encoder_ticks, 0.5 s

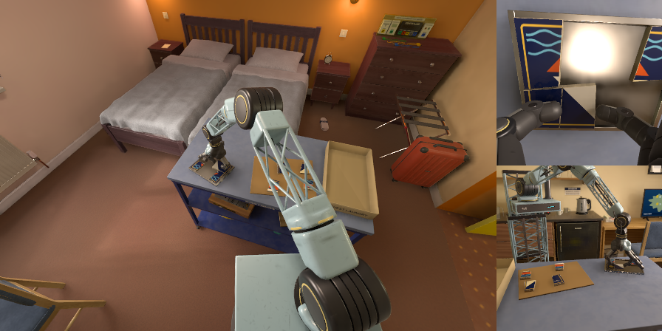R joints -18 66 14 74 -18 40 -15, 788 359 863, 2 2 -100, 61 79 3, 47, tips 0 -37 159, 30 126 156, 0 34 161, -30 126 155. Torso joints 655. Base. Camera 16 201 1800, 63 -2 -78, -3 -100 0
1842,2803,2202,2891,1841,2504,1880,47,0,-37,159,30,126,156,0,34,161,-30,126,155,655,0,0,2048

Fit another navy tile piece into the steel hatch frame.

1850,2790,2205,2904,1839,2505,1872,49,0,-37,158,30,125,157,0,35,161,-30,126,156,655,0,0,2048
